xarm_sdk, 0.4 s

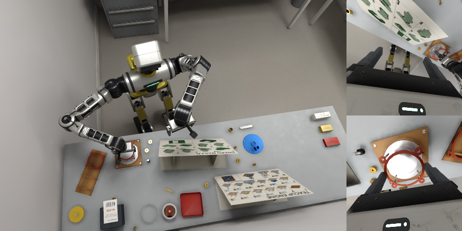R 373 -301 84, 0 -1 -100, -26 -97 1, 103. L 450 18 363, 0 0 -100, 0 -100 0, 110. Base. Camera 708 -150 1329, -33 16 -93, 40 92 2
right.set_servo_cartesian([373.0, -301.4, 83.8, 179.7, 0.0, -15.2])
right.set_gripper_position(794)
left.set_servo_cartesian([450.0, 18.1, 362.9, 180.0, 0.0, 0.0])
left.set_gripper_position(850)
base.move(0.0, 0.0, 0.0)

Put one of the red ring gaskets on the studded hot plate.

right.set_servo_cartesian([373.6, -301.5, 79.2, 180.4, -0.2, -15.7])
right.set_gripper_position(756)
left.set_servo_cartesian([450.1, 18.1, 362.9, 180.0, 0.0, 0.0])
